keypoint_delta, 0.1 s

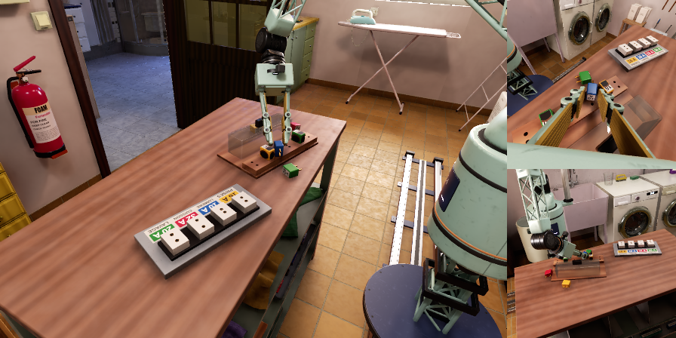R 92 451 858, 8 71 -70, -99 0 -10, 34. Base. Camera 1365, 2 56 83, 100 -3 0

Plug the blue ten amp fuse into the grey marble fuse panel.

R501509495504500500495500500
